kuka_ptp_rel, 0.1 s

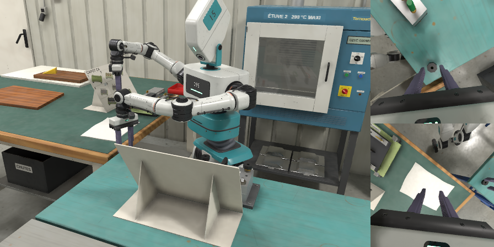R joints 144 67 -125 103 -68 101 58, 399 -380 1123, 0 0 -100, 43 90 0, 45. L joints 87 -3 -86 61 -95 92 -14, 507 -59 948, 0 0 -100, 98 20 0, 49. Torso joints 386. Base. Camera 1010 1246 1622, -50 -78 -37, -84 54 1

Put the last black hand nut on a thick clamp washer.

L: PTP_REL {A1 -0.94, A2 0.28, A3 -0.54, A4 0.29, A5 -0.56, A6 -0.87, A7 0.03}
